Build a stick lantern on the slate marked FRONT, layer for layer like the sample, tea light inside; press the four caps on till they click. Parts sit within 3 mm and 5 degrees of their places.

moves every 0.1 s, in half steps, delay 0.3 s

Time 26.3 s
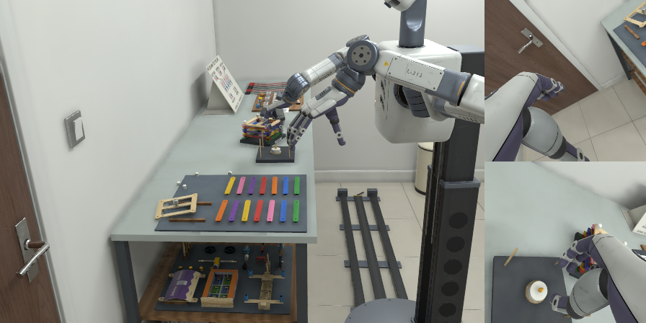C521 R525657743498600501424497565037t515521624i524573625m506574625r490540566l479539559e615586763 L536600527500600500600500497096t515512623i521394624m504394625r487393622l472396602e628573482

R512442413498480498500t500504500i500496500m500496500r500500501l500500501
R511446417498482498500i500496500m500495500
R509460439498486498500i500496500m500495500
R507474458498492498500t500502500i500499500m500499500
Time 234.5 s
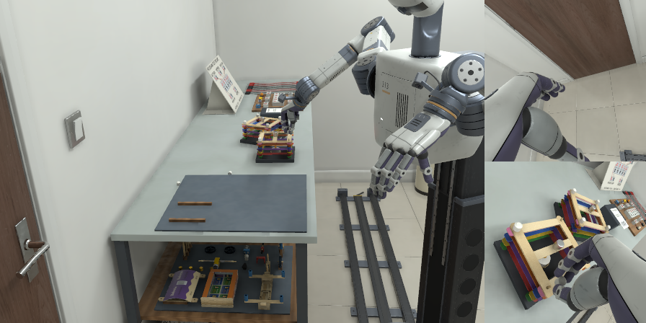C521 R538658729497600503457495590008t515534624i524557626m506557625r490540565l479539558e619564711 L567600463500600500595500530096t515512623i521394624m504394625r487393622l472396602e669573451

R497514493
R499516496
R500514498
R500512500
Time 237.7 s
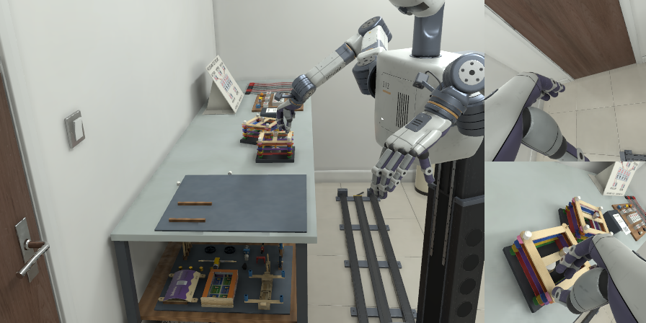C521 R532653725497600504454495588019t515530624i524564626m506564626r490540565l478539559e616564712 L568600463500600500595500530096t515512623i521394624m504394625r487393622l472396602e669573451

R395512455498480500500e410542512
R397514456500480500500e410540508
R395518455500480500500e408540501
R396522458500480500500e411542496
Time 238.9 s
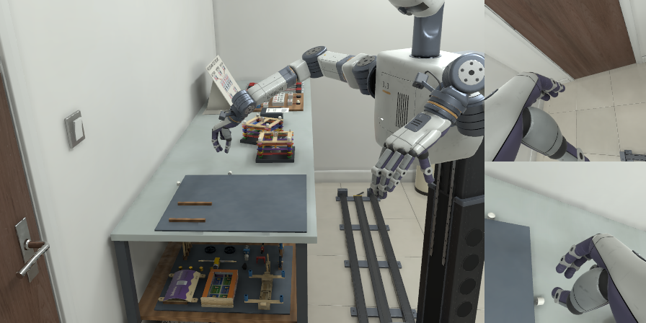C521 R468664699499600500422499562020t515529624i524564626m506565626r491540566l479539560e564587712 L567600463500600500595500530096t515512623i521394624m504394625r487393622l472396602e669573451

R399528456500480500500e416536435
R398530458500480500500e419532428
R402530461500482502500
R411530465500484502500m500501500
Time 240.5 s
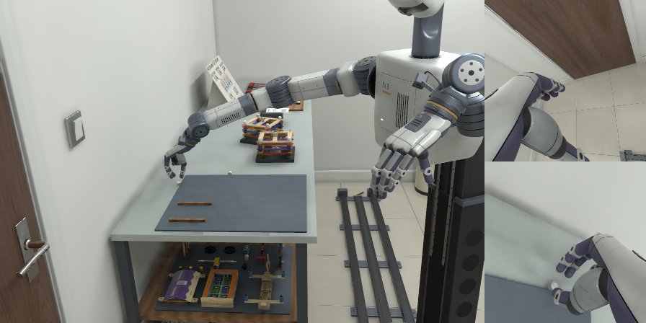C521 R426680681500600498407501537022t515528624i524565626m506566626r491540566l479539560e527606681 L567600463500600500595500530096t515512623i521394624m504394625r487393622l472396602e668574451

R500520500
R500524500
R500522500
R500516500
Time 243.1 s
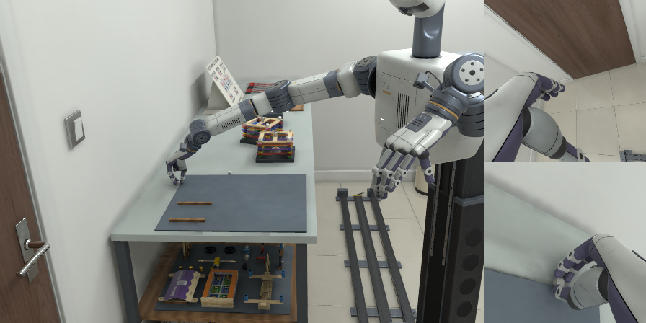C521 R427686682500600498407501538008t515534625i524556626m506557626r491540565l479539558e527610678 L568600463500600500595500530096t515512623i521394624m504394625r487393622l472396602e668574451

Rt500491500i500506499m500504499
Rt500491500i499500499
Ri500499500
hold
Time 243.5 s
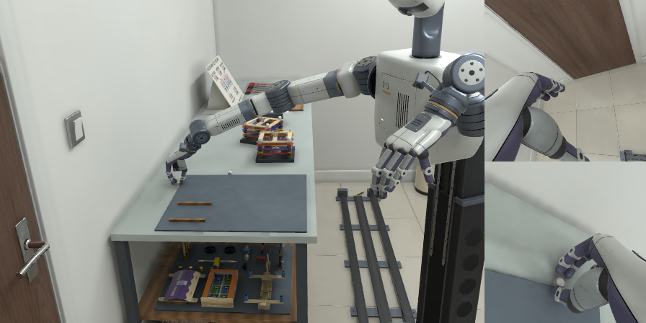C521 R426686682500600498407501538019t515531624i524565626m506565626r491540565l479539559e527610678 L567600463500600500595500530096t515512623i521394624m504394625r487393622l472396602e668574451

R500496500
R500484500
R500470500t500500501
R500464500t500505500
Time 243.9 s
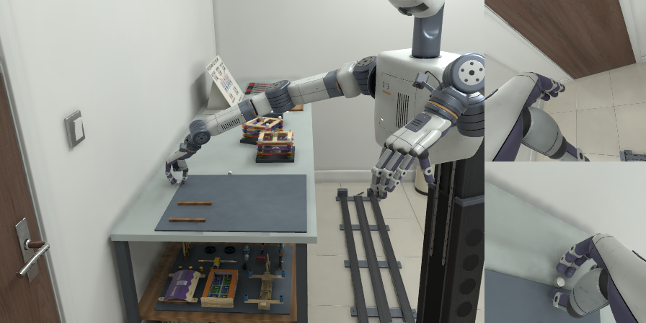C521 R426687682500600498407501538025t515525624i524565625m506566625r491540566l479539559e527610678 L567600463500600500595500530096t515512623i521394624m504394625r487393622l472396602e668574451

R500470500
hold
Rt500502500
hold
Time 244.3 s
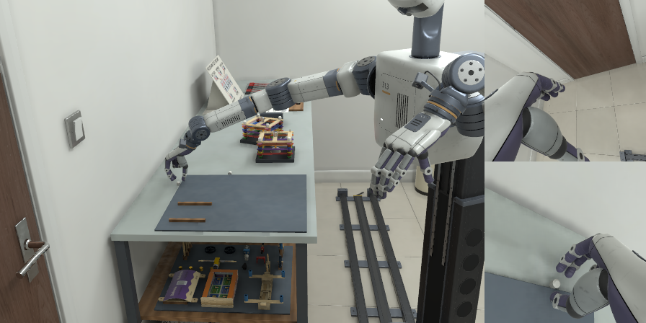C521 R426682682500600498407501538027t515524624i524565625m506566625r491540566l479539559e528607680 L567600463500600500595500530096t515512623i521394624m504394625r487393622l472396602e668574451

R500500500
hold
R502500500500496500500
R500500500500492500500
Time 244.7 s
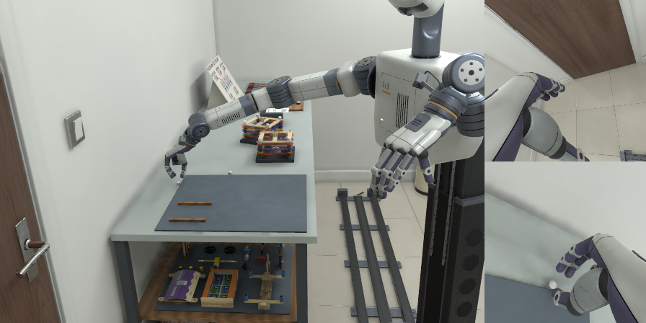C521 R426680682500600498407501538023t515528624i524565625m506566625r491540566l479539559e528606681 L567600463500600500595500530096t515512623i521394624m504394625r487393622l472396602e668574451

R500500502500484500500
R500500502500478500500
R502500502500474500500
R500500500500474500500
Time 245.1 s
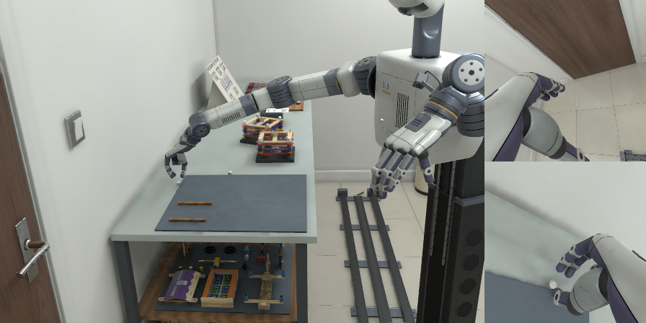C521 R427680682500600499406501534023t515528624i524565625m506566625r491540566l479539559e528606681 L567600463500600500595500530096t515512623i521394624m504394625r487393622l472396602e668574451

R500500502500480500500
R498500500500486500500
R500500500
hold
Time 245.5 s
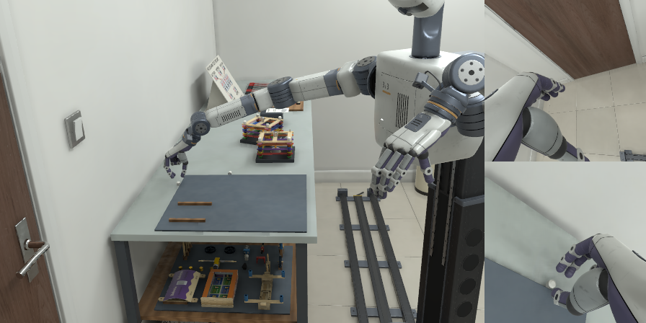C521 R427680683501600499401501517023t515528624i524565625m506566625r491540566l479539559e529607682 L567600463500600500595500530096t515512623i521394624m504394625r487393622l472396602e668574451

hold
hold
R500512500e497498495
R500524500
R500528498
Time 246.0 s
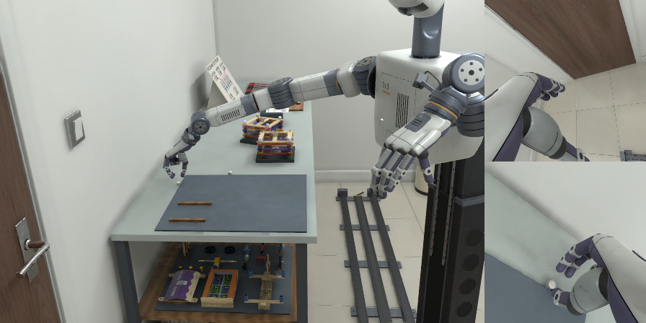C521 R427680683501600499401501513023t515528624i524565625m506566625r491540566l479539559e529608682 L567600463500600500595500530096t515512623i521394624m504394625r487393622l472396602e668574451

R500526500
R500522498
R502518500
R500510500
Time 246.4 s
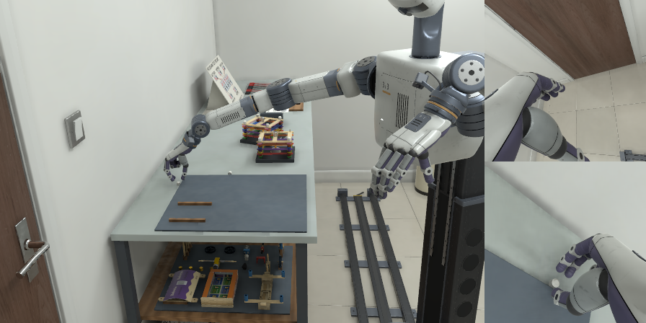C521 R427684683501600499401501513023t515528624i524565625m506566625r491540566l479539559e528609680 L567600463500600500595500530096t515512623i521394624m504394625r487393622l472396602e668574451

hold
hold
Rt500504500i500495500m500496500
hold
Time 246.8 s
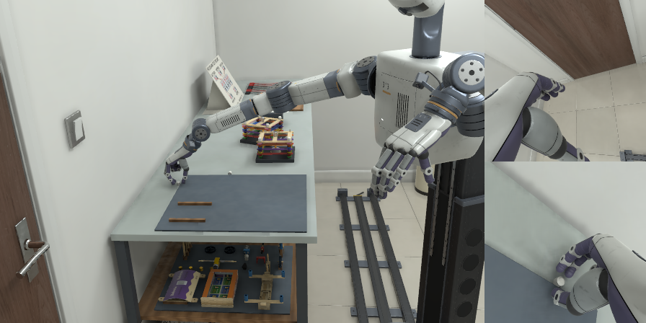C521 R427686682501600499401501513023t515528624i524565625m506566625r491540566l479539559e528610679 L567600463500600500595500530096t515512623i521394624m504394625r487393622l472396602e668574451

Ri500494500m500496500
Rt500505500i500494500m500495500
Rt500505500i500494500
Rt500506500i500494500m500495500
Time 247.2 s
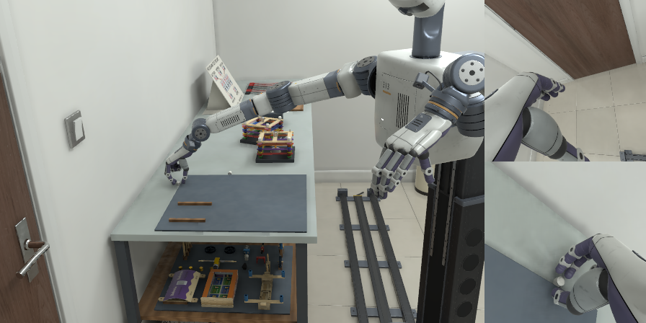C521 R427686682501600499401501513019t515528625i524562626m506563625r491540566l479539559e527610679 L568600463500600500595500530096t515512623i521394624m504394625r487393622l472396602e668574451

Rt500507499i500494499m500495500
Rt500508499i499499499m500501500
Rt500508499m500501500
Rt500503499i499498499m500499499
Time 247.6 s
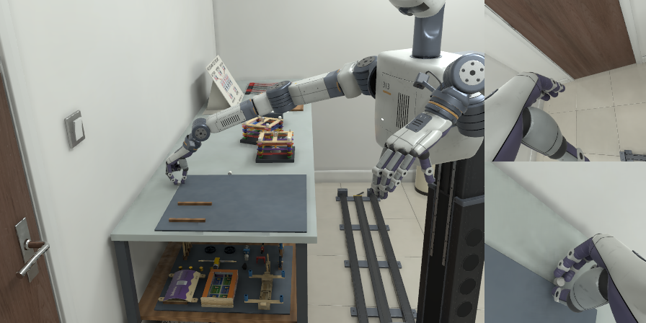C521 R427686682501600499401501513012t515531625i524556626m506558625r491540566l479539559e527610679 L568600463500600500595500530096t515512623i521394624m504394625r487393622l472396602e668574451

Ri500497500
Rr499500499l500500499
Rm500498500
hold
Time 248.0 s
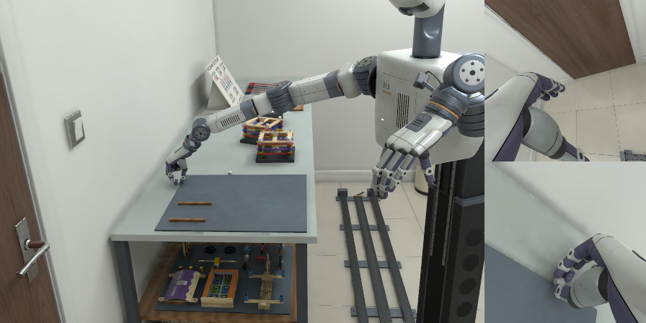C521 R427686682501600499401501513007t515535625i524556625m506558625r491540566l479539559e527610679 L568600463500600500595500530096t515512623i521394624m504394625r487393622l472396602e668574451

hold
Rt500501500i500499500m500499500
Rt500501500i500501500m500500499
Rt500498500i500502500m500502500
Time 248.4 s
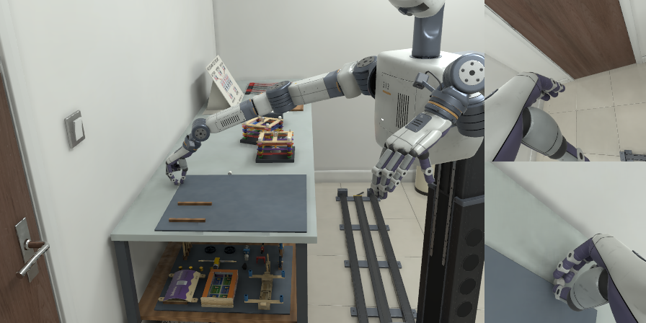C521 R427686682501600499401501513007t515533625i524554626m506557625r490540565l478539558e527610678 L567600463500600500595500530096t515512623i521394624m504394625r487393622l472396602e668574451

Rt500495500i500504500m500505500
Rt500491500i501511499m500509500r500500501
Rt500490500i499511499l500500501
Rt500490501i499507500m500504500
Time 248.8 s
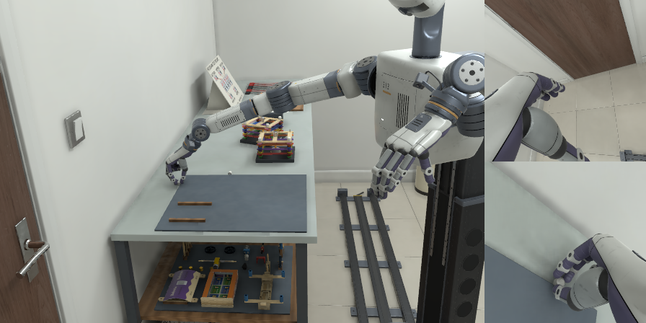C521 R427686682501600499401501513008t515533625i524555626m506557625r490540565l478539558e527610678 L567600463500600500595500530096t515512623i521394624m504394625r487393622l472396602e668574451

Rt500491500i499502500
R502498500
R502484500l501500500
R500470500t499499501
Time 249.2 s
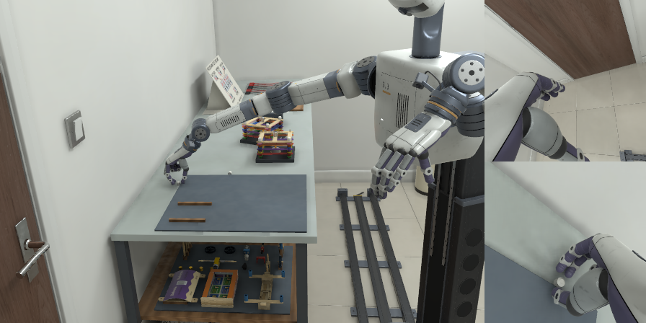C521 R426687682501600499401501513023t515528624i524566625m506566625r490540565l478539559e527610678 L567600463500600500595500530096t515512623i521394624m504394625r487393622l472396602e668574451

R500464500t500505501
R500472500t500507500
R500486500
Rt500503500
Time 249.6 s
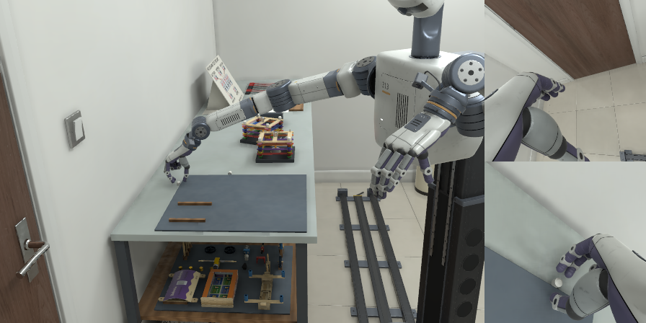C521 R427684682501600499401501513029t515521624i524565625m506566625r490540566l479539559e528609680 L567600463500600500595500530096t515512623i521394624m504394625r487393622l472396602e668574451

hold
hold
R500500500500504500500
R500500500500512500500
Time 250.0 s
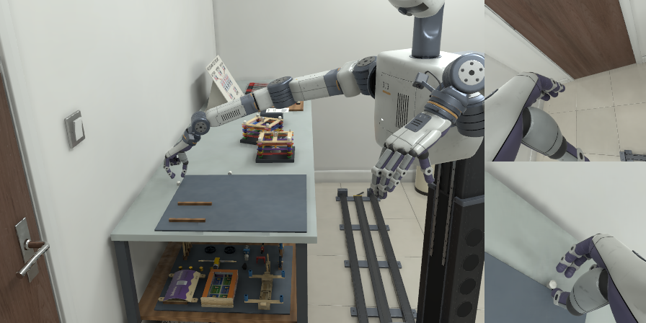C521 R427680682501600499401501513023t515528624i524565625m506566625r490540566l479539559e529607682 L567600463500600500595500530096t515512623i521394624m504394625r487393622l472396602e668574451

R500500500500524500500
R500500500500534500500
R498500500500538500500
R498500500500540500500
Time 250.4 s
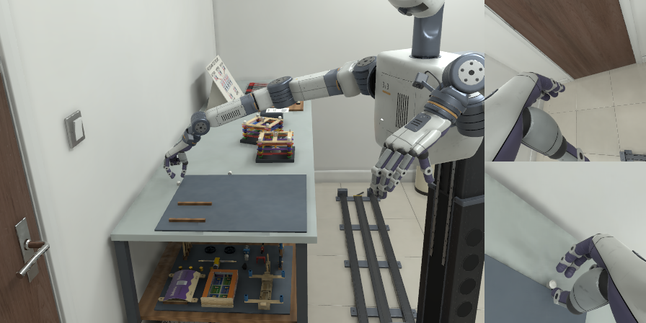C521 R427680683501600499401501516022t515528625i524565625m506566625r490540566l479539559e529607682 L567600463500600500595500530096t515512623i521394624m504394625r487393622l472396602e668574451

R498498500500540500500
R500500498500538500500
R500500498500530500500
R500500500500520500500
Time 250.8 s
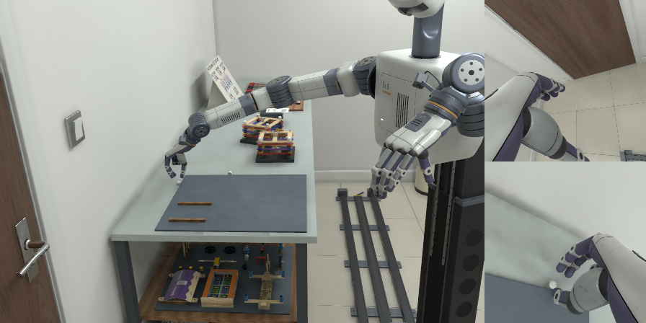C521 R427680683501600498409501541022t515528625i524565625m506566625r490540566l479539559e527606681 L567600463500600500595500530096t515512623i521394624m504394625r487393622l472396602e668574451

hold
Re496494497
hold
hold
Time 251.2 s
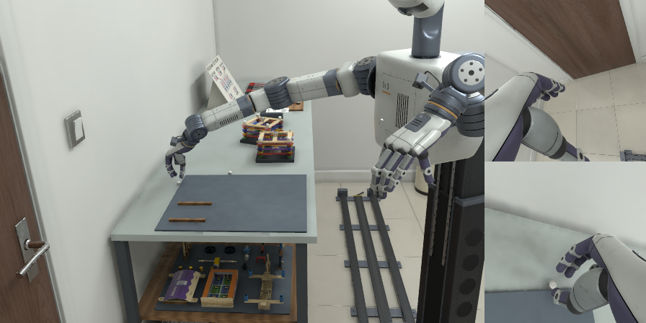C521 R427680682500600498419501559022t515528625i524565625m506566625r490540566l479539559e526606678 L567600463500600500595500530096t515512623i521394624m504394625r487393622l472396602e668574451

hold
hold
R502512502
R502524502
R502530500500502500500
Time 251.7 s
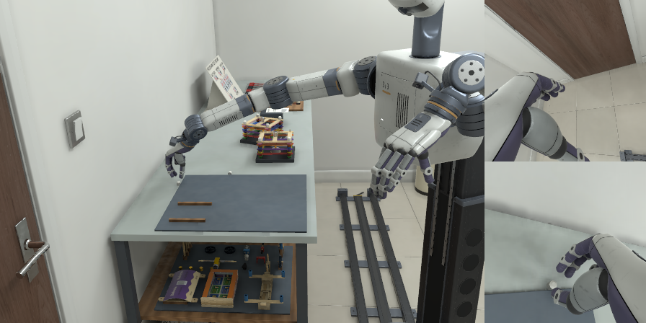C521 R426680682500600498420501560022t515528625i524565625m506566625r490540566l479539559e525606677 L567600463500600500595500530096t515512623i521394624m504394625r487393622l472396602e668574451

R500528500
R500522500
R500516500
R500508500
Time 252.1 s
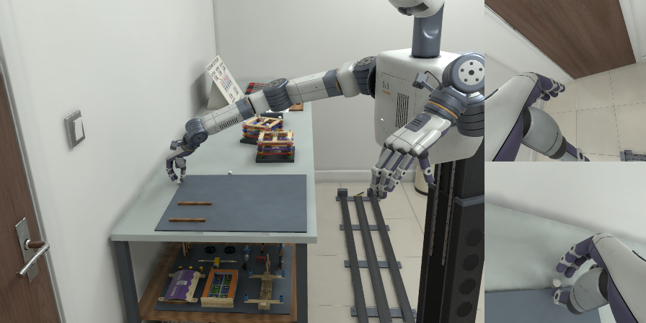C521 R427684683500600498420501561022t515528625i524565625m506566625r490540566l479539559e525607676 L567600463500600500595500530096t515512623i521394624m504394625r487393622l472396602e668574451

hold
hold
Rt500505500i500495500m500495500
hold
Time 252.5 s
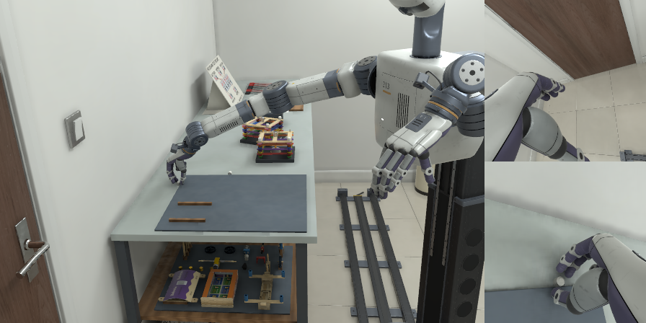C521 R427686683500600498421501561022t515529624i524565625m506566625r490540566l479539559e524609674 L568600463500600500595500530096t515512623i521394624m504394625r487393622l472396602e668574451

Ri500495500m500495500
Rt500507500i500495500m500494500
Ri500495500m500495500
Rt500507499i500495500m500494500
Rt500509499i500495500m500494500
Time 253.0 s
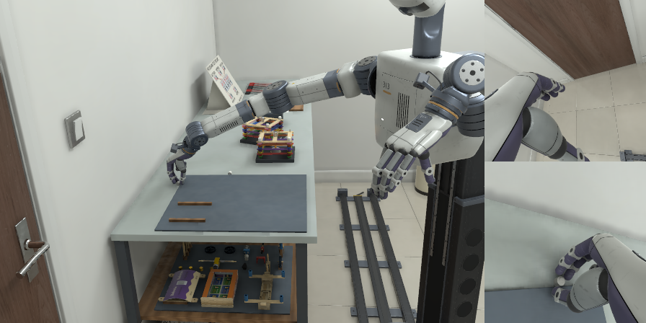C521 R427686682500600498420501561015t515531625i524561625m506561626r490540566l479539559e524609674 L568600463500600500595500530096t515512623i521394624m504394625r487393622l472396602e669574451

Rt500507499i500500499m500499500
Rt501505499i499499499m500499499
Rr500501499l500500499
hold
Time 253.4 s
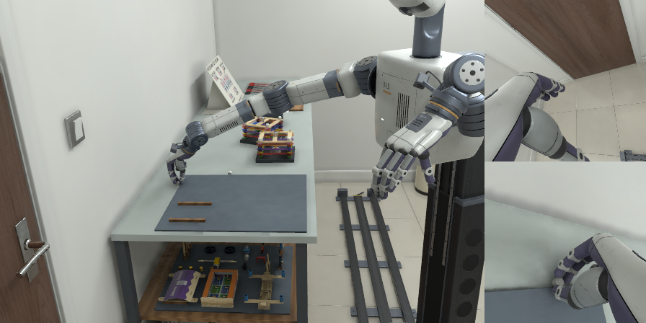C521 R427686682500600498420501561008t515533625i524556626m506555626r490540566l479539559e524609674 L568600463500600500595500530096t515512623i521394624m504394625r487393622l472396602e669574451

hold
Rt500503499i500499500
Rt500501500m500499500
Rt500499500i500501500m500501500
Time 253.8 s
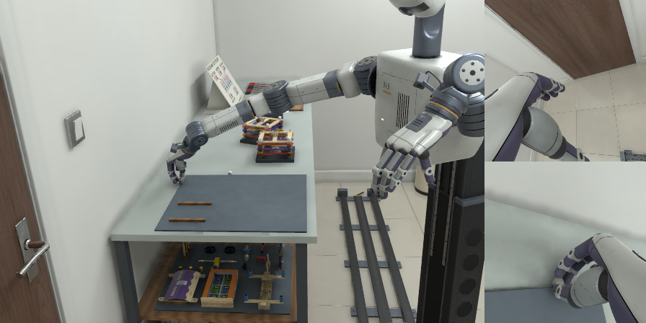C521 R427686682500600498420501561008t515534625i524557625m506555626r490541565l479539559e524609674 L568600463500600500595500530096t515512623i521394624m504394625r487393622l472396602e669574451

Rt500497500i500503500m500504500
Rt500495500i500506500m500506500
R500508502t500491499i500510499m500511499r500500501l500500501
Ri500506500m500507500
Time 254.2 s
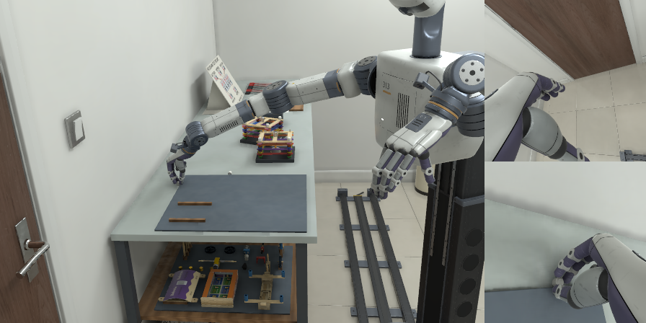C521 R427686682500600498420501561009t515533625i524557626m506556626r490541565l478539558e524609674 L568600463500600500595500530096t515512623i521394624m504394625r487393622l472396602e668574451

hold
R500504498
R502492498
R500478498
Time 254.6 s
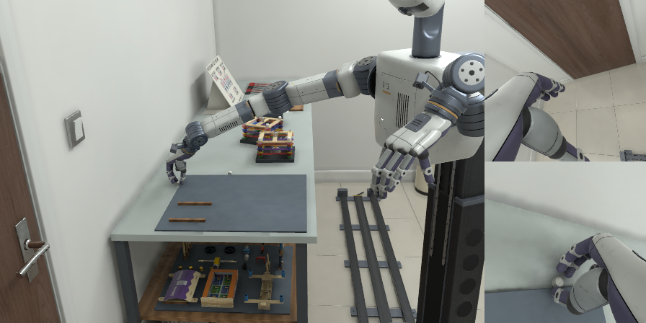C521 R426687683500600498421501561022t515529624i524566625m506566625r490541565l478539559e524609674 L567600463500600500595500530096t515512623i521394624m504394625r487393622l472396602e668574451

R500466502t500500501
R500466502t500503500
R502480500
R500492500t500503500
